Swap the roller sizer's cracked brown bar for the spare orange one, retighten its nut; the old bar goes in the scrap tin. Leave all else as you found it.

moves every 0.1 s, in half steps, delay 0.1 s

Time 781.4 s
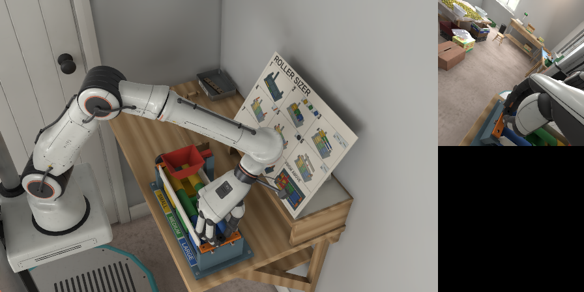C545 R507777439500600499409500459018t521547676i534587678m509586677r486557586l470557577e438679466

R498500499503610499500i498489497r499501496l500501497
R498500499503608499500
R498500499503600499500
R498500499503564499500r500502499l500501499
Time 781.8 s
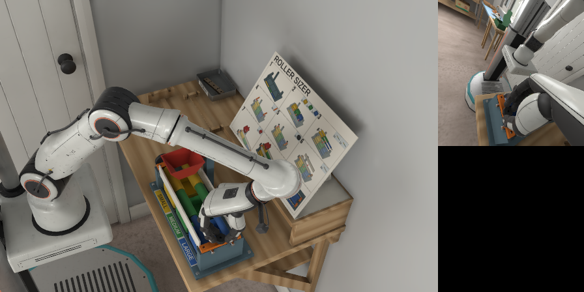C545 R507778439500600499408501539018t521547676i535586678m509586677r486558581l469558573e444685456

hold
hold
Rr499502499
Rt502513496i498492497m500495498
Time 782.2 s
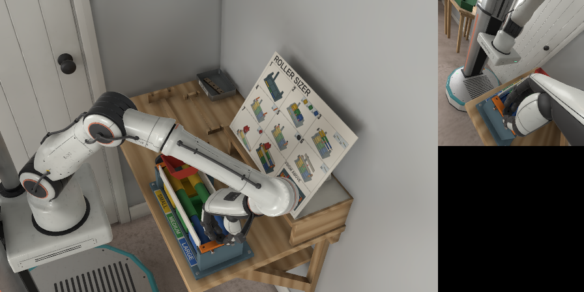C545 R507778439500600499422500563018t521547676i535586678m509586677r486560580l469559573e442684453

R497500501500504500500t501504499i499497499m500498499r500500499
R497500501500498500500t500499500i500501500m500501500r501499500
R499498502500460500500t500499500
R499498502501418498500t500499500i500502500m500502500
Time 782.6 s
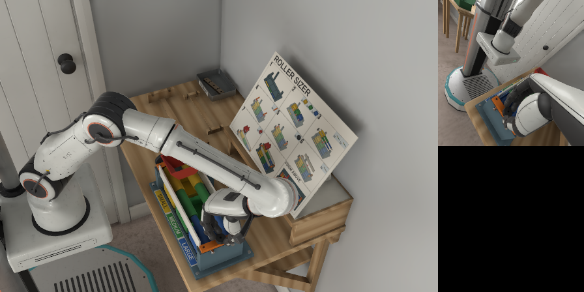C545 R507778439500600500422500563020t521545676i535587678m509586677r486560580l469559572e442684453

R499498502500396500500t500498500i500503500m500503500
R497498501497392501500t500495500i500507500m500506500r500499502l500499502
R499498502497390501500t500492500i499507500m500508500r500496504
R499496502498388499500t500495500m500505501r499498508l501497507
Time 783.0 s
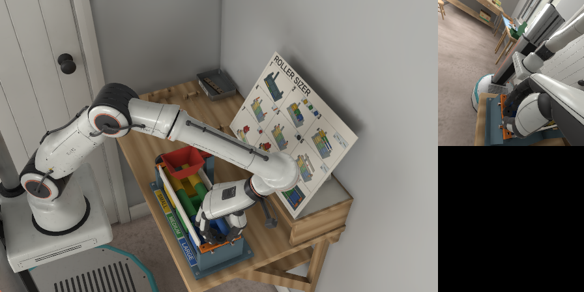C545 R507778439501600501400501499027t521542676i535591678m509590677r487559580l469559573e442683461

R497496501498388499500i499501500r499499506l501499504
R497496503497390501500r500500504l501498507
R497496503497390501500r500500503l501499506
R497496501498390499500r500500503l501498504
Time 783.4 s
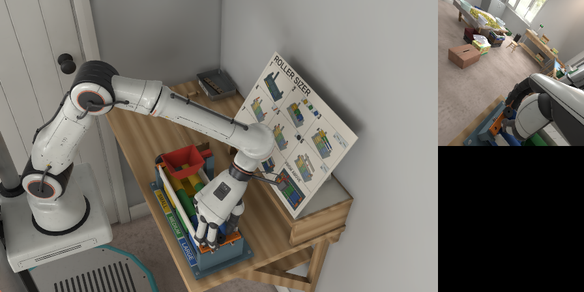C545 R507778439500600501433501426037t521537676i534596678m509596678r486557588l469557579e430674469

R496496500501392498500r500500503l500500502
R496496500501394498500t500501501i500497500m500498500r500500504l500500501
R497496501499398497500t500507501i500492500m500492500
R497498501499402497500t500512500i500494500m500493500
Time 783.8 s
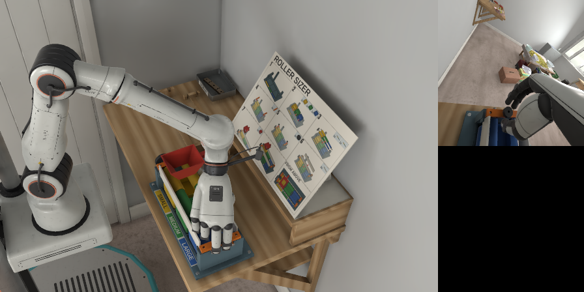C545 R506778439499600501508501400037t521537677i534595678m509595678r486556592l469555584e408665471

R497498501500422496500t500507500i500494500m500494500
R497498501502458496500t500502499i500498499m500499499
R497498501501484498500t500508497i499495498m500495497r500501498l501500499
Rt501517495i499491497m500492496r500500496l501501496
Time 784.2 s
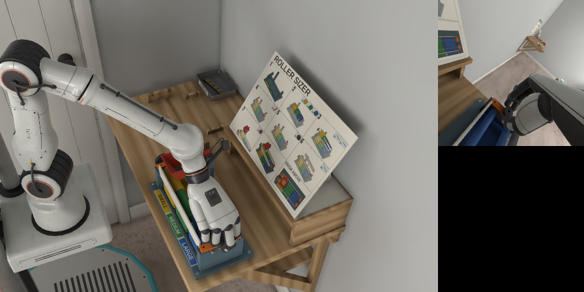C545 R506778439499600500559501419023t521544677i534589679m509589679r486557594l469555584e394663470

Rt502522493i498488497m500489496r500500496
Rr500500496l501501496
Ri498488496r500500496l501501497
R500498500501508498500r500500496l501501497
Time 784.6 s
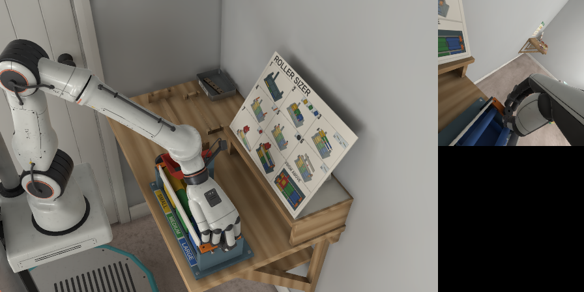C545 R506778439499600500560501420020t522547676i534588678m509588678r486557589l470556580e393663470

R500498500500520500500r500501496l500501497
R500496500500534500500r500501496l500500497
R502498501500548500500r499501496l500501497
R502498501497552501500
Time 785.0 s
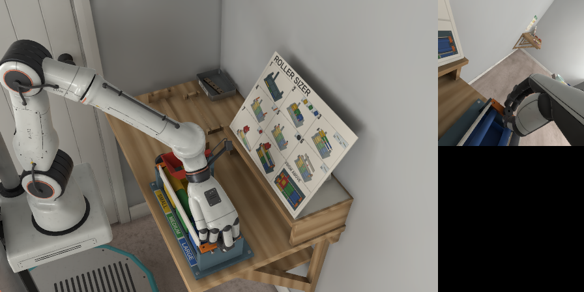C545 R506778439500600501548500412020t521546676i534587678m509588678r487557584l470558576e396663470

R500498500499552502500r499501497l500501498
R500498500499552502500
R500496500500552500500r500502498l500501498
R500496500499552502500
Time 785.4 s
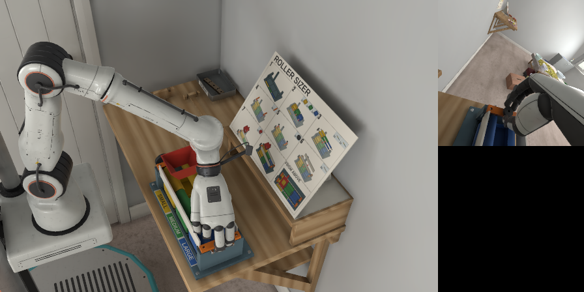C545 R506778439500600500511500401020t521546676i534587678m509588678r486558581l469559573e407665471

R500498500499552502500
R500498500500554500500r499502499
R500496500500552500500
R501496498502552501500
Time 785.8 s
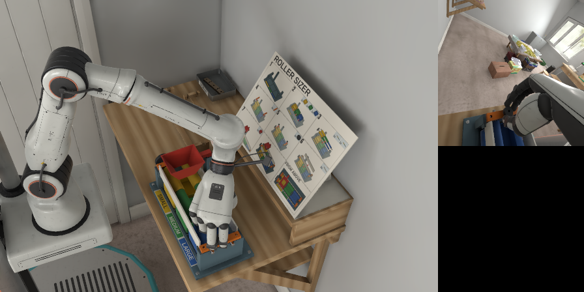C545 R507778439501600500471500404020t521546676i534587678m509588678r486560579l469560572e418668471

R501496498502552501500
R498496499500550500500
R498496499499552502500
R498496499502552501500
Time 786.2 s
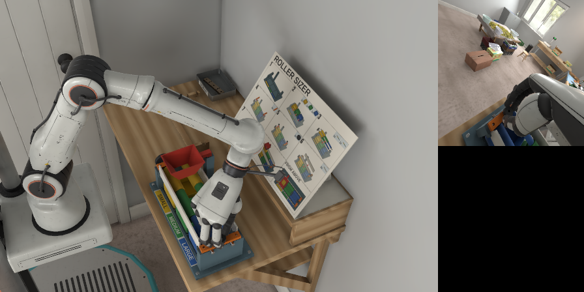C545 R507778439501600500437500422020t521546676i534587678m509588678r485561579l469560572e428673470

R498496499502552501500
R498496499500552500500
R498496499500552500500
R498496499500552500500
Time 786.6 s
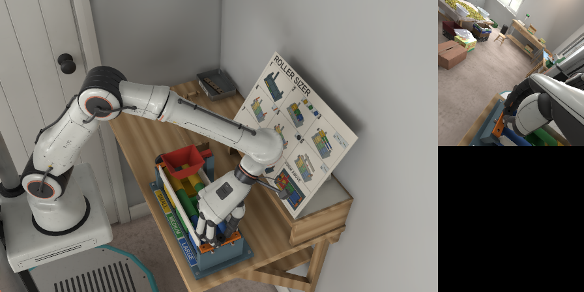C545 R507778439500600500412500453020t520546676i534587678m509588678r485561579l469560572e437678467

R498496499500552500500
R497496501502552501500t506520494m499488495
R497496501503552499500
R497496501501552498500
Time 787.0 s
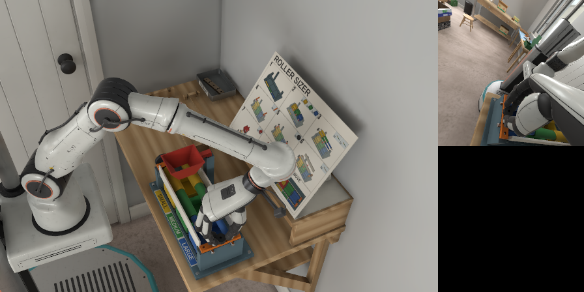C545 R507778439500600500400500490020t520546676i534587678m509588678r485561579l469560572e443683462

R497496501500552500500
R498496499500552500500
R497496501501552498500
R496496500501540498500
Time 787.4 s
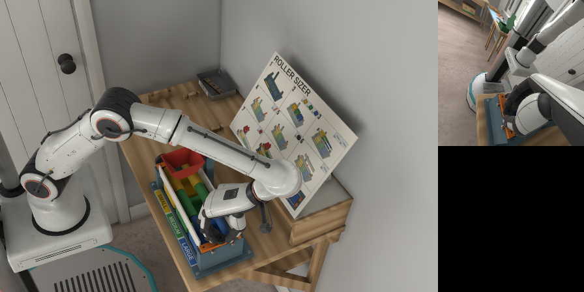C545 R507778439499600499404500529020t521546676i534587678m509588678r485561579l469560572e444685457

hold
R497496501503504499500
R497498501500500500500
hold
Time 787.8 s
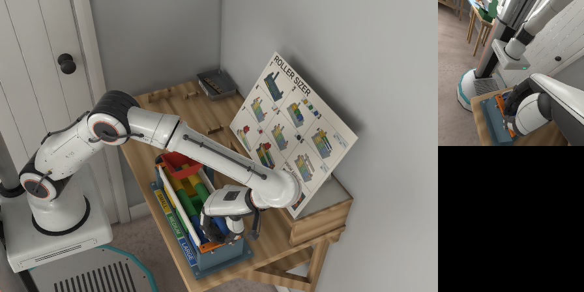C545 R507778438500600500411500546019t520546676i534586678m509588678r485561579l469560572e444685455

hold
hold
hold
R497496501500506500500t506521493
R498496499501512498500
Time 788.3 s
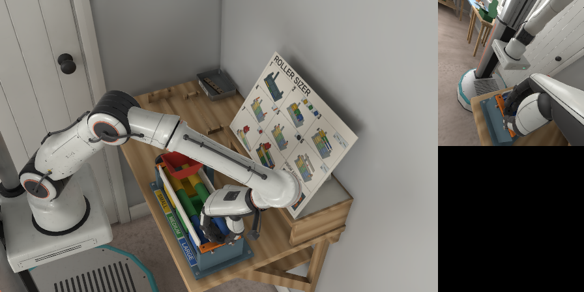C545 R507778438500600499411500546019t520546676i534586677m509588678r485561579l469560572e444685455

R498496499501520498500
R496496498500526500500
R497496501500532500500
R497496501500532500500
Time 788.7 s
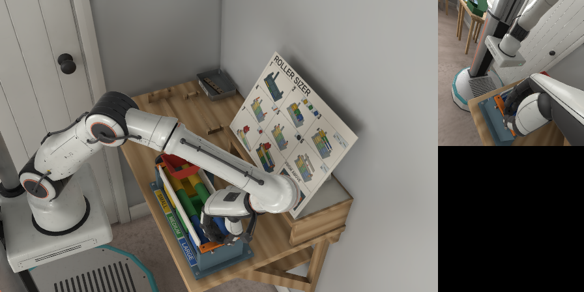C545 R507778438500600500418500557019t520547676i534586677m509588678r485561579l469560572e443685453

R497496501501520498500
Rt507520494m499488495
hold
hold
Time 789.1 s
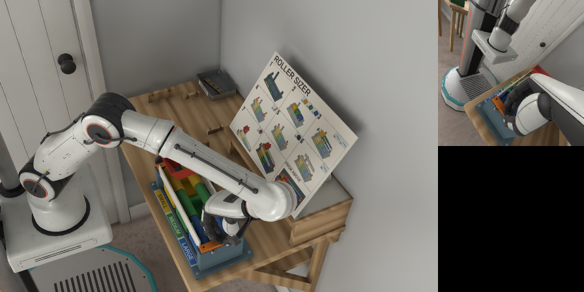C545 R507778438500600500427500568018t520547676i534586677m509588678r485561579l469560572e441684452

R499496502500504500500t504510498i498495499m500494498
R499494502500500500500t499500500i500499500m501500500l500500501
R499494502500464500500t500499500i500501500m500501500l500500501
R498494504500424500500t500499500i500501500m500502500l501500500
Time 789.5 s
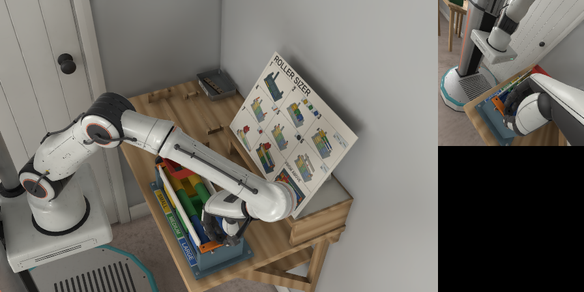C545 R507778438500600500427500569019t520547676i535587678m508588678r485561579l469560572e441684452

R498496504500404500500t500499499i500502499m500502499l501500500
R499498502500402500500t499498499i500502499m500503499
R497500501497400501500t500493500i499507500m500505500r501497504l501497503
R497498501497400501500t501493501i499507501r501496505l500499505
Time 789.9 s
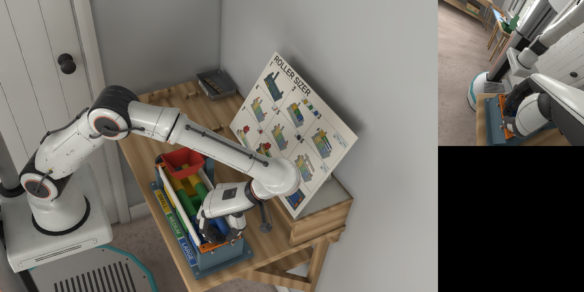C545 R507777439501600501401501512025t520544676i535590677m508591677r485561579l468560572e443684459

R497498501497400501500i499505501r500498509l500499506
R497498501497400501500i500501500r500499505l501499503
R497498501497400501500r500500503l502497505
R496496500498398499500r500500503l501498504
